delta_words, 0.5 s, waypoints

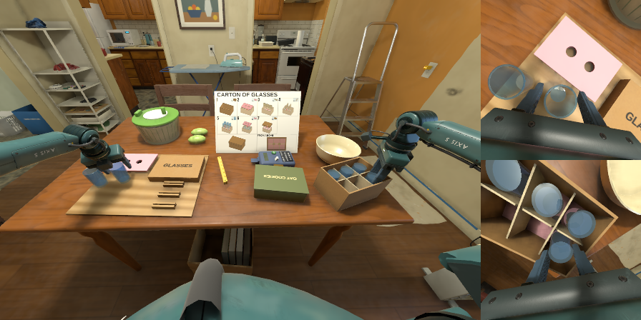R 483 411 402, 1 100 -1, 43 1 90, 44. L -490 437 471, -16 92 36, 91 -1 42, 66. Base. Head -9 40. Camera 1267, 0 64 77, 100 0 0

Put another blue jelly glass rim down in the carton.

R up 1 open 15 L right 0 close 22
